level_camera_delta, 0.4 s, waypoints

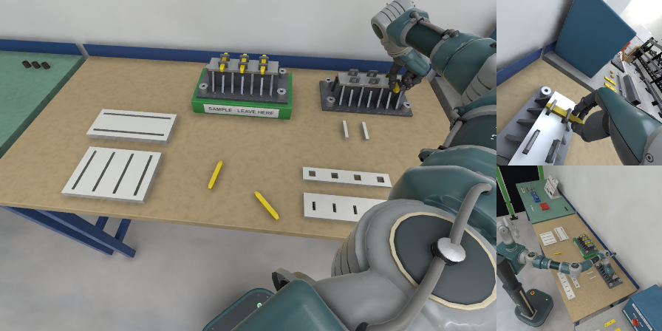R 453 447 592, 5 100 5, 99 -4 -15, 6, tips 16 36 124, 25 57 126, 7 58 125, -10 43 56, -22 42 51. Base. Head -35 56. Camera 540, 0 83 56, 100 0 0

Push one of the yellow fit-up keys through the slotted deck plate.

R501500502500500500501t500499500i500501500m500501500r500500500l500500500 B500500500
